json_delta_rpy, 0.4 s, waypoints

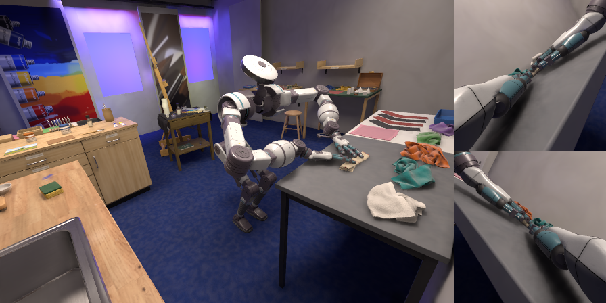R 649 61 746, 37 23 -90, 78 45 44, 35, tips 72 128 92, 37 178 119, 6 190 126. L 653 241 747, 37 -22 -90, -78 45 -43, 36, tips 73 -128 92, 38 -179 118, 6 -189 126. Base. Camera 1107 -1068 1407, -72 57 -41, 65 76 -8

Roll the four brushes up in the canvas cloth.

{"right": {"position": {"x": 4.6, "y": -0.2, "z": -1.2}, "rotation": {"roll": -0.2, "pitch": 0.4, "yaw": 0.0}, "grip": 0.29, "thumb": {"thumb_x": 0.0, "thumb_y": -0.1, "thumb_z": 0.1}, "index": {"index_x": 0.0, "index_y": -1.2, "index_z": 1.3}, "middle": {"middle_x": -0.1, "middle_y": -1.2, "middle_z": 1.2}}, "left": {"position": {"x": 4.7, "y": 0.3, "z": -2.3}, "rotation": {"roll": 0.2, "pitch": 0.3, "yaw": 0.1}, "grip": 0.29, "thumb": {"thumb_x": -0.5, "thumb_y": -0.1, "thumb_z": 0.0}, "index": {"index_x": 0.0, "index_y": 2.0, "index_z": 3.1}, "middle": {"middle_x": -0.1, "middle_y": -0.4, "middle_z": -0.2}}}
